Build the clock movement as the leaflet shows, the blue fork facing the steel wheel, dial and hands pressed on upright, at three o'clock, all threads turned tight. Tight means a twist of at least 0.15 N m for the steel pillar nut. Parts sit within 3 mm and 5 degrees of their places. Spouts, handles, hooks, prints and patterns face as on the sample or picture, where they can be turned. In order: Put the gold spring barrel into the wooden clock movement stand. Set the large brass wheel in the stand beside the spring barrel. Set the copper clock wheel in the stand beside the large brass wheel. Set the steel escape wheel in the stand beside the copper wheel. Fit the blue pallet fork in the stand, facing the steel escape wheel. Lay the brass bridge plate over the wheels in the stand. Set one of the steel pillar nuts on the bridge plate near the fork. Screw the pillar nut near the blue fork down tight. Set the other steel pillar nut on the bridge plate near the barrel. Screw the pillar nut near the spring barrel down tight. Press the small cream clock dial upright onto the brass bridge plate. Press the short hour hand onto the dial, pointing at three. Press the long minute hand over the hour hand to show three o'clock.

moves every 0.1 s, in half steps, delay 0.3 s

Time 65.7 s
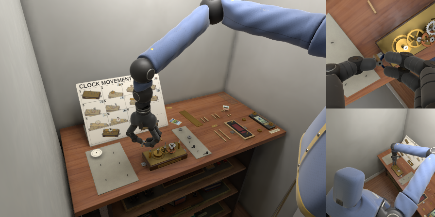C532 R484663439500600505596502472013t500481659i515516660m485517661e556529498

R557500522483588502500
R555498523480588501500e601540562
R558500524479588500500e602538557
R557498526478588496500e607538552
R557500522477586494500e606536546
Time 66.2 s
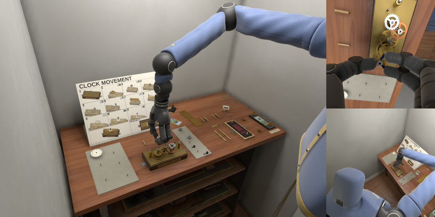C532 R499663446493600494545497411013t500481659i515516660m485517661e580539517

R555500523476582493500m500495497e607534540
R551506520477576492500e596536531
R533506514486552494500e569534520
R515506503492524498500e538534507
R504508498496508497500e521522505
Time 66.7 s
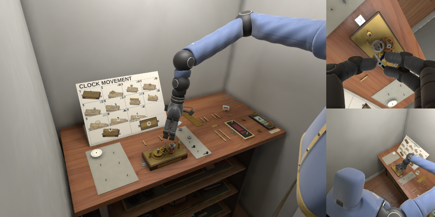C532 R514663452486597482468478408013t500481659i515516660m485517661e607548530

R501508497
R503506496500500500500
hold
hold
hold
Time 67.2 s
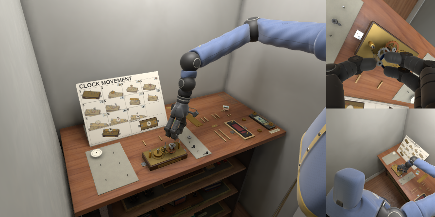C532 R518666455484596478445473421013t500481659i515516660m485517660e616555533

R499504498497504499500
R498510501495510498500
R500512500
R501506497
R500502496
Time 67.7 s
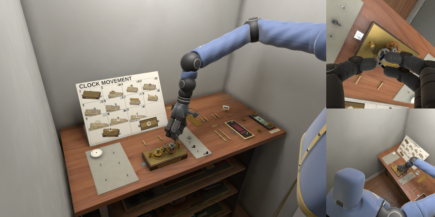C532 R519666455483596477444472422013t500481659i515516660m485517660e617555533

hold
R501498497
hold
R501500497
R501508497
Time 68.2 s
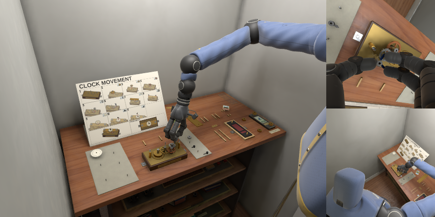C532 R518669455483596476442471424013t500481659i515516660m485517660e618557533

R501516497
R501524497
R501526497
R501520497
R501512497
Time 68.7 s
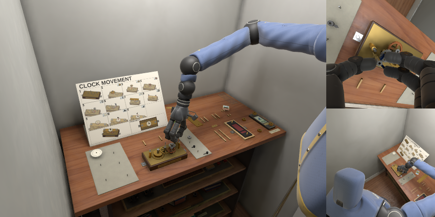C532 R518671455483596476442471424013t500481659i515516660m485517660e618558533

hold
hold
hold
Rt500502499i500498499m500497499
Rt500501500i500499500m500499500
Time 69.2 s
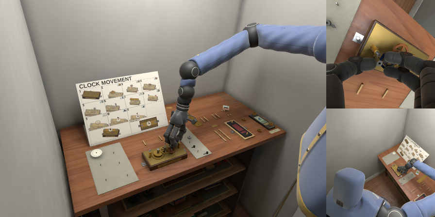C532 R518676455483596476442471424013t500481659i515516660m485517660e618561532

Rt500498500i500502500m500502500
Rt500497500i500503500m500503500
Rt500495500i500505500m500505500
Rt500497500
Rt500499500m500502500
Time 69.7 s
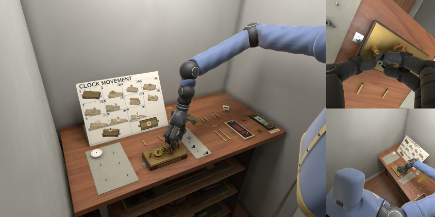C532 R518676455483596476442471424015t500480659i515517660m485517660e618561532

hold
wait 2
R500482496
R503468501e507480505
R513466529503504496500e521474509
R527476560503508494500e539472513
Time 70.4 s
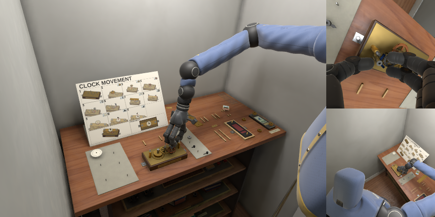C532 R518676455483596476442471424022t500477659i515521661m485521661e618561532

R537490591507512492500
R545500610508516489500
R548504615510516488500
R548504615510516490500e553482510
R548506615510516490500e545482508
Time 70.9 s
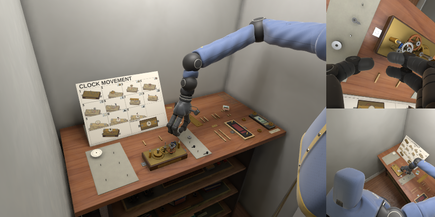C532 R525670470486597480436476427022t500477659i515521661m485521661e625555535

R548504615510516490500e547486507
R548504617512516489500e541490505
R548506615513514491500e536494504
R546514612513514491500e533496503
R544524604511514492500e523502501
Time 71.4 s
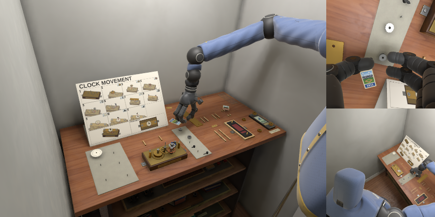C532 R538672502493599489424488437022t500477659i515521661m485521661e639551538

R534532581510512493500e509508500
R524536558509508495500
R514530531
R506518511503502501500
hold
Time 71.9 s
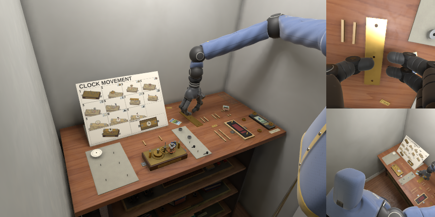C532 R549679529499600498416498446022t500477659i515521661m485521661e647550538

R501498497
R501496497502500499500
R501498497
Rt500497499i500504499m500503499
Rt500489500i500512500m500512500
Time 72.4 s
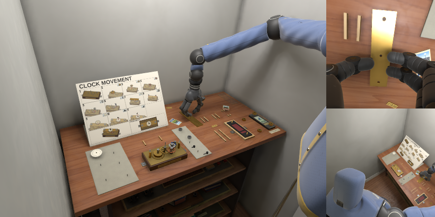C532 R550683532499600500415499447022t500477659i515521661m485521661e648552538

Rt500489500i500512500m500512500
Rt500492500
hold
hold
hold
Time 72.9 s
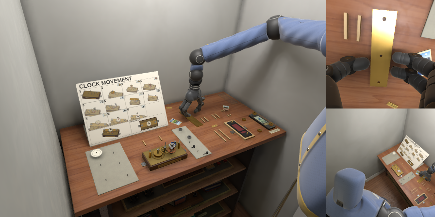C532 R550683532500600500415500447042t500467659i515532660m485532660e647552538

hold
R501498497
R501510497500502500500
R500524496500504500500
R500532496
R501530497
R502522499
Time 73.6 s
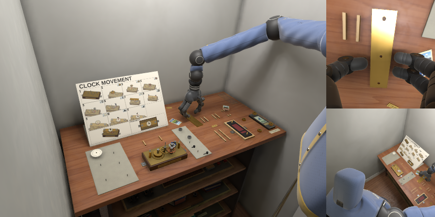C532 R550685532500600500415500448047t500465659i515534660m485534660e647552538

R501514497
hold
hold
R501498497t500503500i500496500m500496500
R501492497t500504500
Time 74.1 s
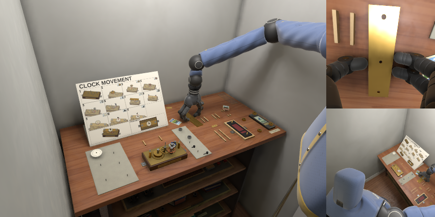C532 R550691532500600500414500448046t500465658i515533660m485533659e646556538

Ri500495500m500496500
R503492496t500506500i500501500m500496500
Rt500501500i500500501m500501500
Rt500505498i500496499m500497499
Rt500509496i500492497m500492497
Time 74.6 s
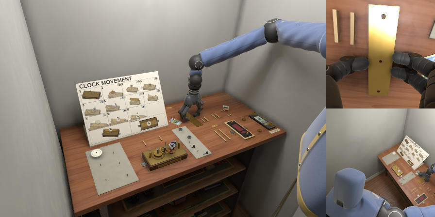C532 R550690532500600500414500448040t500468659i515530660m485530660e646556538

Rt500513494i500489496m500489496
hold
Ri500488496m500488496
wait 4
R501494497
R501486497
R499476498
R499466498e501484502
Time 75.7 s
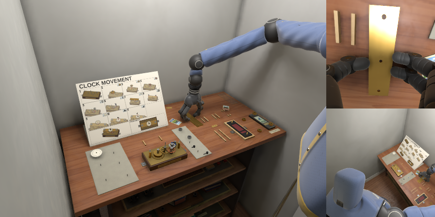C532 R550690532500600500414500448039t500469659i515530661m485530660e646556538

R500462496
R497456490500498500500
R491452480500490500500
R479442461500480500500
R465434439500468500500
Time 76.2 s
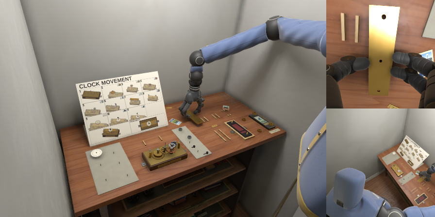C532 R550684532500600500414500448039t500468660i515530661m485530660e647553538

R452442414501454497500e442476497
R446458398501446497500e426482494
R441472389499442498500e420490490
R440478387500440500500e411492486
R440482387500438500500e404494481
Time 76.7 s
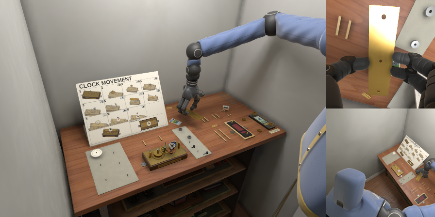C532 R541670517500600500432500426039t500468660i515530661m485530660e641547538

R440480387500438500500e404496476
R441480389498440501500e402492473
R441482384497440499500
R441482389497440499500
R440478391498442501500
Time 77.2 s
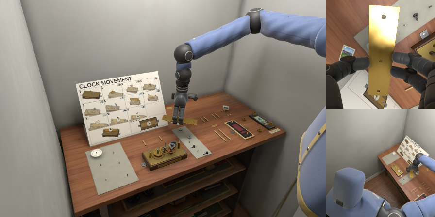C532 R525665488500600501482501402039t500468660i515530661m485530660e617544534

R450484402500448500500
R459486418500456500500e417448458
R472492447500472500500
R485494472499486503500
R498504488498494501500
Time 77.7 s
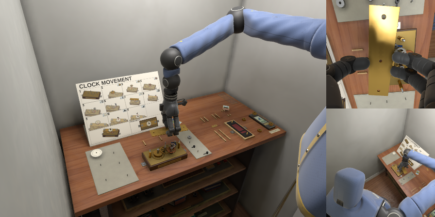C532 R510662460501600500534500406039t500468660i515530661m485530660e591542524

R501504497
hold
hold
R500496496
hold
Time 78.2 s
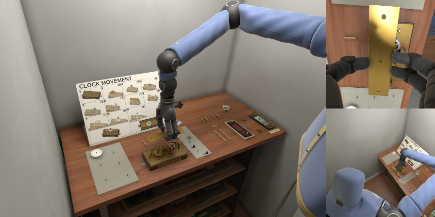C532 R507663455500600500544500410039t500468660i515530661m485530660e582537519

R502496495
R501496484
R499498469
R497500456503500501500
R497500452
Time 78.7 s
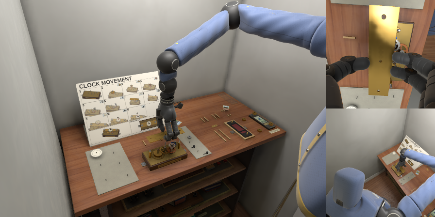C532 R507663455500600500544500410039t500468660i515530661m485530660e582537519

R497502461
R500506475
R502508487
R503506496
hold
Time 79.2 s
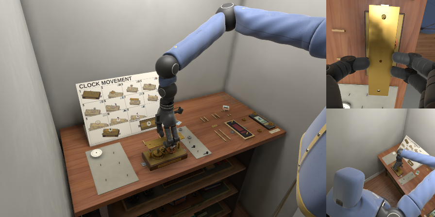C532 R506664445500600501544501410039t500468660i515530661m485530660e576539515

R501498497
hold
hold
R501504497
R501512497
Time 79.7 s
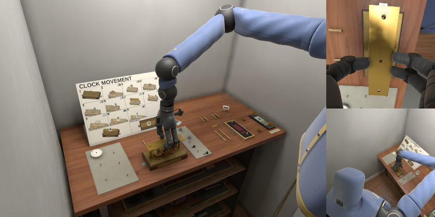C532 R506666444500600501544501410039t500468660i515530661m485530660e575540515

R501514497e494508497
R499512498
R501510497
R501510497
R501510497
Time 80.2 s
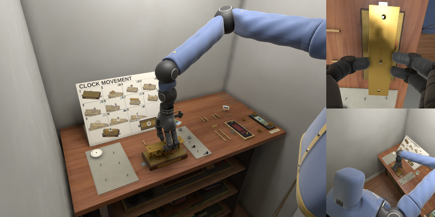C532 R506669444500600501544501410039t500468660i515530661m485530660e575541514

R501510497
hold
hold
hold
hold
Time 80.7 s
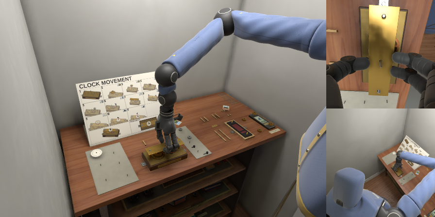C532 R506673445500600501544501410039t500468660i515530661m485530660e575544514

hold
R501498497t500507496i500495498m500494497
Rt500500501i500499500m500499500
Rt500498500i500502500m500502500
Rt500497500i500503500m500503500
Rt500496499i500504500m500504500
hold
Rt500499499
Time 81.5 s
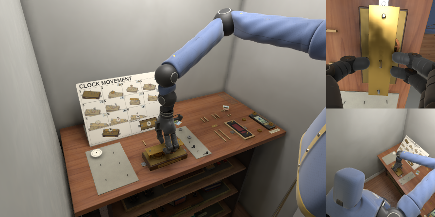C532 R506673444500600501544501410039t500468660i515530661m485530660e574544514

hold
hold
Ri500500499
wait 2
R500482496t500503500i500496500m500495500
R504468500500496500500t500504500i500495500
R518466517500488500500i500495500m500494500
R539476538500476500500t500506500i500495500m500495500
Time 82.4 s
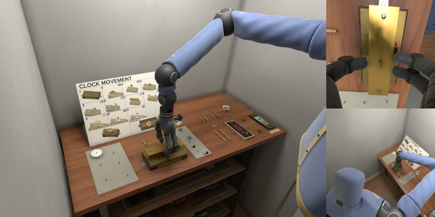C532 R506673444500600501544501410047t500465659i515534660m485534661e574544514

R562490565500462500500i500496500e573478543
R578502583500450500500t500504500
R587506592499444498500t500499499m500498499
R587510592499444498500t500499499
R582526586500448500500t500499500e603502540
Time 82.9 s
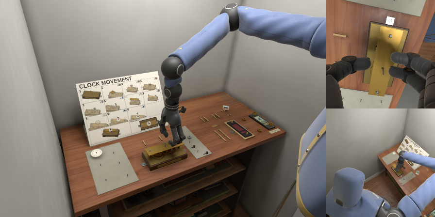C532 R514667452499600501558501419033t500471659i515527660m485526660e584538520

R572542572500454500500t500501500i500499500e589510532
R553552553500466500500e560520520
R535554536500478500500t500502500m500500501
R518538517502488499500
R508520507502494499500
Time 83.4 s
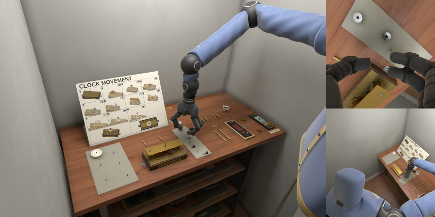C532 R535673476499600500590500455031t500471658i515525660m485525660e612537532

R502506499
hold
hold
hold
hold
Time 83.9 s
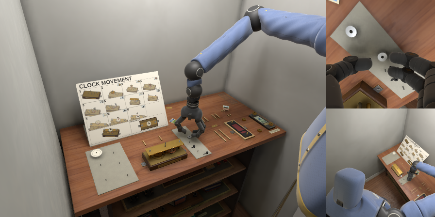C532 R540683482500600500594500466029t500473658i515525660m485525661e616542534

hold
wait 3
R501508497500492500500
R502520499500486500500
R502528499500490500500
R500526500
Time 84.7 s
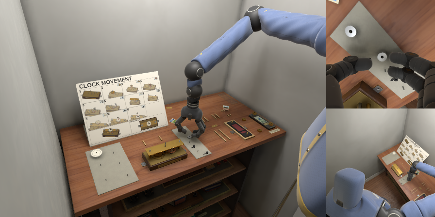C532 R540683481500600500594500467029t500473658i515525660m485525661e616542534

R501520497
R503512496
R501504497
Rm500501500
Ri500501500
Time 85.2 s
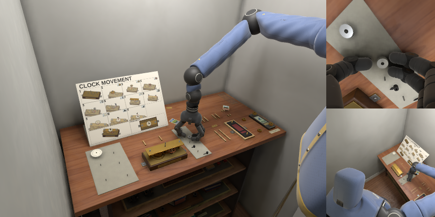C532 R541690482500600500596500472029t500473658i515525660m485525660e615545533

hold
Rt500504501i500496501m500496501
R501496497
Rt500504500i500495500m500495500
Rt500504500i500495500m500495500
Ri500495500m500495500
Rt500503500i500495500m500495500
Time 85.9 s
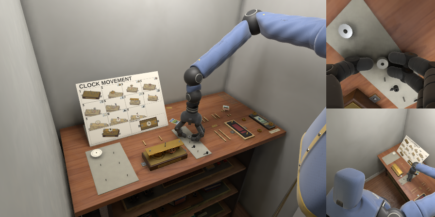C532 R541690482500600500596500472024t500476659i515522660m485522660e615546533

Rt500503500i500495500m500495500
Rt500504500i500495500m500495500
Rt500499500i500495500m500499500
Rt500500499i500499499m500499499
Rt500503498i500499498m500498498
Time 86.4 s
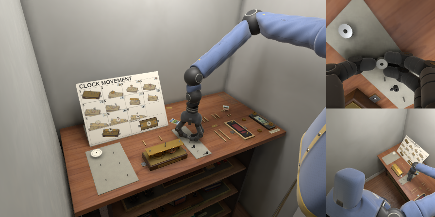C532 R541690482500600500596500472012t500481659i515515660m485515660e615546533

Rt500505497i500498498m500497498
hold
Rt500505498i500496498m500496498
Rt500504499
R501494497
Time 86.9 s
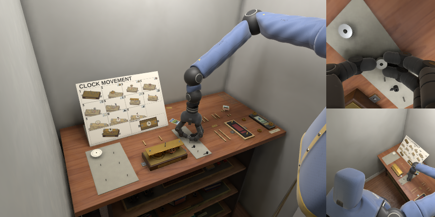C532 R541690482500600500596500472010t500482658i515514660m485514660e615546533

R501486497
R501478497
R501470497
R500466496500498500500
R493464488500492500500e496476500
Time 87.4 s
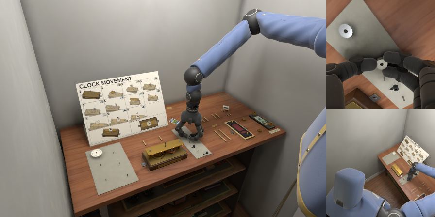C532 R541689482500600500596500472009t500482658i515514660m485514660e615545533

R487462475500484500500
R472452451500470500500
R461446430502454499500
R451446413502442499500
R448454406499438498500e411468464
